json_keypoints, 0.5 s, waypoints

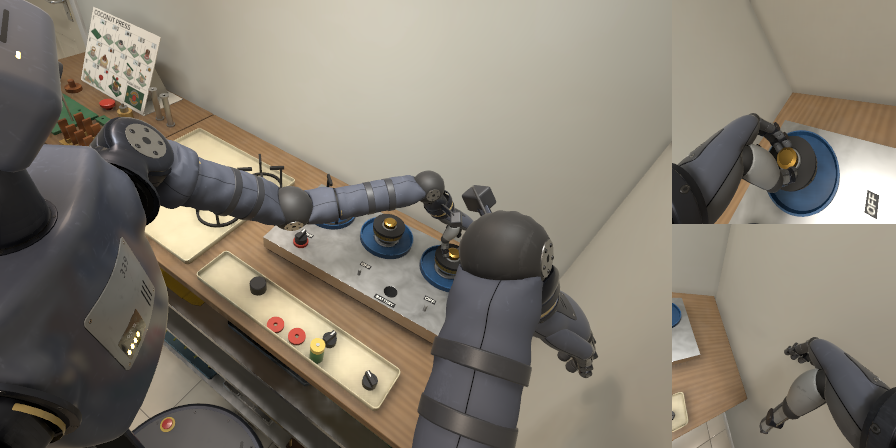R 607 -59 432, 0 0 -100, 100 0 0, 96, tips 15 -12 123, 21 106 124, 4 106 125, -13 107 122, -28 104 102. L 734 356 132, 4 -19 -98, -98 -22 0, 28, tips 15 -23 125, 23 -66 125, 6 -67 125, -10 -42 56, -22 -42 51. Base. Camera 323 -285 871, 10 70 -71, 99 -6 9
{"right": {"points": [607.4, -58.8, 552.1, 549.3, -58.8, 432.2, 665.3, -58.9, 432.1], "thumb": [15.0, -12.0, 123.1], "index": [21.1, 105.6, 124.2], "middle": [4.0, 106.3, 125.3], "ring": [-12.5, 106.7, 121.6], "little": [-28.1, 104.4, 102.2]}, "left": {"points": [728.5, 378.8, 249.6, 710.2, 350.3, 132.0, 757.5, 360.9, 132.1], "thumb": [14.8, -23.4, 124.5], "index": [23.5, -66.4, 125.5], "middle": [5.7, -67.2, 124.9], "ring": [-10.0, -42.2, 56.1], "little": [-22.0, -42.1, 50.8]}, "base": [0.0, 0.0, 0.000]}

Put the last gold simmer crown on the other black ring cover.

{"right": {"points": [607.7, -58.5, 552.1, 549.5, -58.6, 432.1, 665.5, -58.6, 432.0]}, "left": {"points": [728.7, 378.8, 248.6, 701.8, 348.3, 131.0, 766.0, 362.7, 131.0], "thumb": [14.8, -16.4, 124.5], "index": [23.6, -76.1, 125.5], "middle": [5.7, -78.2, 125.4], "ring": [-10.0, -39.2, 59.1], "little": [-21.0, -39.1, 53.8]}, "base": [0.0, 0.1, 0.000]}
